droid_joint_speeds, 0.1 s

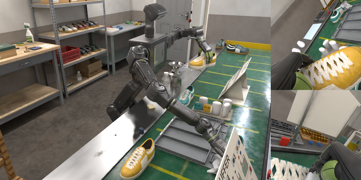R joints 65 39 -92 43 10 -25 105, 711 -449 67, 44 -4 -90, 76 -52 40, 0, tips 5 49 121, 20 39 121, 2 60 130, -13 48 122, -28 49 109. L joints 95 98 -78 138 94 -65 12, 331 299 310, 1 0 -100, -87 50 -1, 74, tips 15 0 124, 21 -89 125, 4 -88 126, -12 -89 122, -27 -89 109. Torso joints 430. Base. Camera 731 -1353 837, -47 77 -43, 86 52 -1

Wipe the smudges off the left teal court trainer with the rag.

[-0.02, -0.03, 0.01, -0.31, 0.08, 0.28, -0.09, 1.00, 0.000, 0.000, 0.000, 0.000, 0.000, 0.000, 0.000, 0.000, 0.000, 0.000, 0.000, 0.000, 0.000, 0.000, 0.000, 0.00, 0.01, 0.00, 0.00, 0.00, 0.00, 0.00, 0.39, 0.000, 0.000, 0.000, 0.000, 0.000, 0.000, 0.000, 0.000, 0.000, 0.000, 0.000, 0.000, 0.000, 0.000, 0.000, 0.000, 0.000, 0.000, 0.00]
